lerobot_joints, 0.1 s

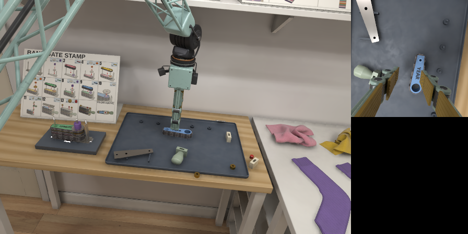R joints 27 42 88 1 51 65, 787 -385 95, -1 2 -100, 100 -5 -1, 55. Torso joints 23. Base. Camera -104 -395 644, 86 1 -52, 6 -100 8
{"j1.pos": 27.3, "j2.pos": 42.0, "j3.pos": 88.4, "j4.pos": 0.9, "j5.pos": 50.6, "j6.pos": 64.9, "grip.pos": 32, "t1.pos": 22.9, "forward.pos": 0.0, "left.pos": 0.0, "turn_left.pos": 0.0}

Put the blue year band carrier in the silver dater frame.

{"j1.pos": 28.3, "j2.pos": 43.9, "j3.pos": 85.2, "j4.pos": 0.2, "j5.pos": 50.7, "j6.pos": 64.7, "grip.pos": 32, "t1.pos": 22.8, "forward.pos": 0.0, "left.pos": 0.0, "turn_left.pos": 0.0}
